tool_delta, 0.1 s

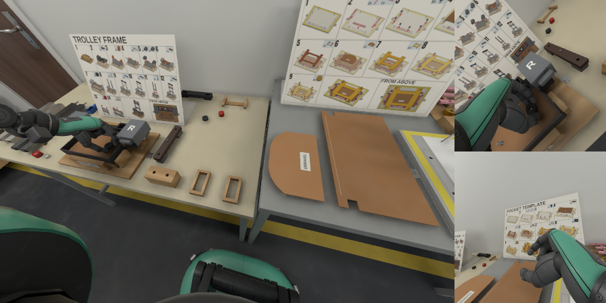R 404 200 196, -75 48 45, 24 -44 86, 17, tips 15 24 124, 15 69 126, 7 43 74, -10 40 66, -21 39 60. L -413 363 314, -1 100 -1, -46 -1 -89, 19, tips 18 -31 124, 24 -64 125, 7 -65 125, -10 -40 63, -21 -40 57. Base. Head 14 40. Camera 1188, -5 80 60, 100 6 0

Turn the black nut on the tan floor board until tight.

R500500501500500500499t500500500i500500500m500500500r500500500l501500500 L499499500500501492503t499501500i500497500m500498500r500500502l500500500 B500500500
